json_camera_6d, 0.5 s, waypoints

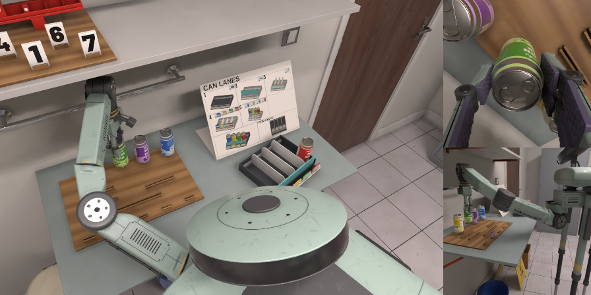R -360 -5 1102, -5 69 72, -18 70 -69, 50. Base. Camera 948, 4 -69 -72
{"arm": {"position": [-0.360, -0.005, 1.102], "rotation": [0.982, 0.166, -0.094, -0.184, 0.703, -0.686], "gripper": 0.050}, "base": [0.000, 0.000, 0.000]}

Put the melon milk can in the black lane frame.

{"arm": {"position": [-0.192, -0.014, 1.076], "rotation": [0.982, 0.164, -0.097, -0.185, 0.703, -0.687], "gripper": 0.042}, "base": [0.000, 0.000, 0.000]}
